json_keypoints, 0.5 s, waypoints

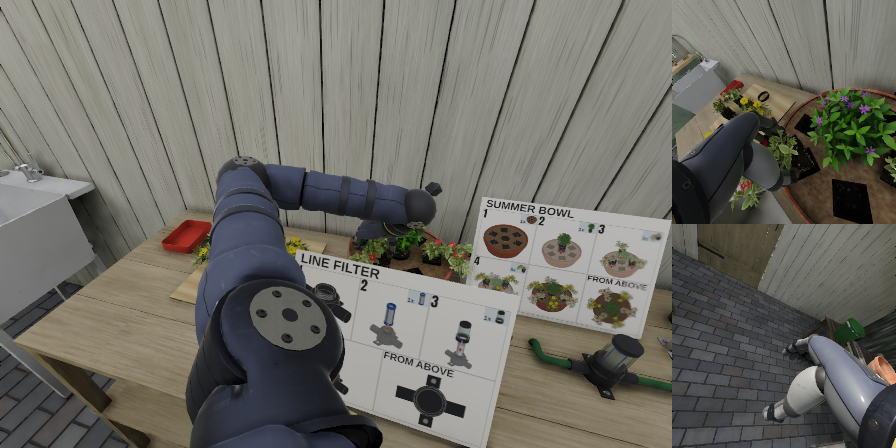R 254 -632 368, 4 4 -100, 58 -82 -1, 86, tips 15 -4 124, 21 97 126, 4 97 125, -13 98 122, -28 98 106. L 375 574 181, 18 9 -98, 44 -90 0, 45, tips 15 -17 124, 21 -77 125, 4 -77 125, -12 -76 122, -27 -74 109. Base. Head 70 35. Camera 80 83 651, 28 77 -57, 94 -34 0
{"right": {"points": [249.3, -637.0, 487.4, 223.6, -589.2, 368.0, 284.7, -675.5, 367.1], "thumb": [14.9, -3.8, 124.4], "index": [21.2, 96.9, 125.7], "middle": [3.8, 97.1, 125.4], "ring": [-12.6, 97.9, 121.8], "little": [-27.5, 97.8, 105.8]}, "left": {"points": [353.1, 563.7, 298.4, 388.9, 544.6, 180.9, 360.3, 603.2, 180.8], "thumb": [14.6, -16.6, 124.5], "index": [21.1, -76.5, 125.4], "middle": [3.9, -76.9, 125.1], "ring": [-12.4, -76.2, 121.8], "little": [-27.1, -74.2, 109.1]}, "base": [0.0, 0.0, 0.000], "head": [1.225, 0.612]}

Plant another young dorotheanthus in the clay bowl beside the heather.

{"right": {"points": [249.7, -637.0, 487.4, 223.9, -589.2, 368.0, 285.0, -675.6, 367.1], "thumb": [15.0, -3.7, 124.4], "index": [21.1, 97.1, 125.7], "middle": [3.8, 97.2, 125.4], "ring": [-12.5, 98.1, 121.8], "little": [-27.5, 98.0, 105.8]}, "left": {"points": [366.7, 569.7, 256.6, 392.1, 554.0, 137.6, 370.0, 599.2, 137.6], "thumb": [15.0, -33.5, 121.4], "index": [20.9, -67.5, 124.2], "middle": [4.1, -71.8, 124.8], "ring": [-12.4, -73.2, 120.7], "little": [-27.2, -74.1, 109.1]}}
